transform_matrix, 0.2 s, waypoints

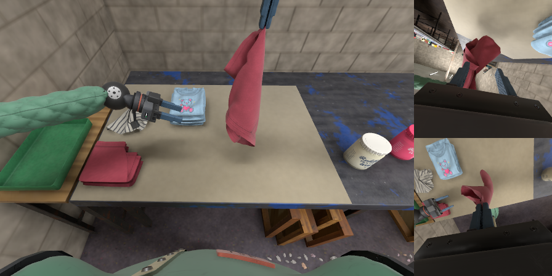R 626 -139 1350, 10 0 -99, -5 -100 -1, 3. L 608 103 1061, 5 -90 -43, 98 13 -16, 58. Base. Head 0 52. Camera 139 1 1521, 62 0 -79, 0 -100 0
right matrix: 0.993 -0.053 0.102 0.626 -0.053 -0.999 0.001 -0.139 0.102 -0.007 -0.995 1.350; gripper: 0.003
left matrix: -0.194 0.980 0.049 0.608 0.410 0.126 -0.903 0.103 -0.891 -0.155 -0.426 1.061; gripper: 0.058
base: 0.000 0.000 0.000
head: -0.001 0.899

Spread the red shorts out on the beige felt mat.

right matrix: 0.995 0.037 0.093 0.625 0.037 -0.999 0.002 -0.139 0.093 0.001 -0.996 1.351; gripper: 0.005
left matrix: -0.135 0.990 0.036 0.611 0.363 0.083 -0.928 0.095 -0.922 -0.112 -0.371 1.062
